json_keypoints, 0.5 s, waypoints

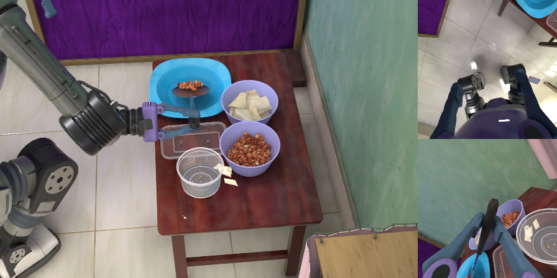R 358 -499 169, 70 -71 -6, -38 -30 -87, 13. L 307 -27 314, 0 0 -100, 0 -100 0, 100. Camera -345 -1166 1271, 48 42 -77, 65 -76 -2
{"right": {"points": [273.6, -414.0, 176.2, 364.3, -494.1, 183.2, 351.6, -504.1, 154.2]}, "left": {"points": [307.1, -27.0, 434.0, 307.1, -87.0, 313.9, 307.0, 33.0, 314.0]}}

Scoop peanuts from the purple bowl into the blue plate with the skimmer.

{"right": {"points": [305.0, -383.9, 242.4, 393.2, -465.9, 242.5, 382.2, -475.2, 228.2]}, "left": {"points": [307.0, -26.9, 434.1, 307.1, -86.9, 314.1, 307.0, 33.1, 314.1]}}
